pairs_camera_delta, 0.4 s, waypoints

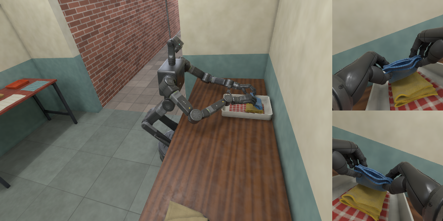R 700 -71 1452, 80 36 49, 60 -48 -64, 7, tips 15 35 125, 21 56 127, 4 57 127, -13 47 122, -28 49 109. L 731 -128 1524, 55 83 -10, -61 48 63, 8, tips 16 -38 124, 21 -61 125, 4 -61 125, -12 -55 122, -27 -57 109. Base. Camera 986, -13 -80 -58

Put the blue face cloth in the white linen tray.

R: position x=-13 y=+14 z=+18 rotation rx=-0.8 ry=+1.5 rz=-2.0 grip=-7 thumb thumb_x=+1 thumb_y=+19 thumb_z=-6 index index_x=+0 index_y=-12 index_z=-5 middle middle_x=+0 middle_y=-8 middle_z=-4 ring ring_x=+0 ring_y=+0 ring_z=+1 little little_x=+0 little_y=+0 little_z=+0 | L: position x=-11 y=+15 z=+16 rotation rx=-0.8 ry=+1.6 rz=-2.0 grip=-8 thumb thumb_x=+1 thumb_y=-11 thumb_z=-4 index index_x=-1 index_y=+8 index_z=-3 middle middle_x=+0 middle_y=+5 middle_z=-2 ring ring_x=+0 ring_y=+0 ring_z=+0 little little_x=+0 little_y=-1 little_z=+0 | base forward=+0 left=+0 turn_left=+0.0
